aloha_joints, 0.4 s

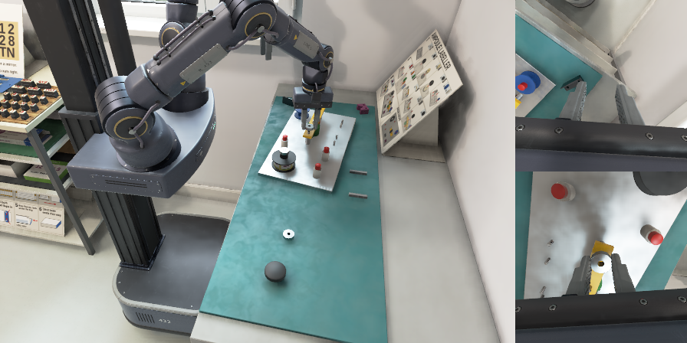R joints -31 65 8 75 -29 56 -46, 469 115 93, 0 0 -100, -98 -20 0, 25. L joints -13 1 -47 121 -21 49 8, 290 401 190, 0 0 -100, -48 87 0, 38. Torso joints 529. Base. Camera 461 -833 714, -12 74 -66, 99 16 0
[-0.234, 0.025, -0.816, 2.104, -0.367, 0.856, 0.146, 0.34, -0.549, 1.129, 0.146, 1.317, -0.504, 0.972, -0.801, 0.23, 0.529, 0.000, 0.000, 0.000]

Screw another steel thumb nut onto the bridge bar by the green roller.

[-0.234, 0.025, -0.816, 2.104, -0.367, 0.856, 0.146, 0.34, -0.547, 1.136, 0.144, 1.318, -0.507, 0.964, -0.800, 0.00, 0.529, 0.000, 0.000, 0.000]
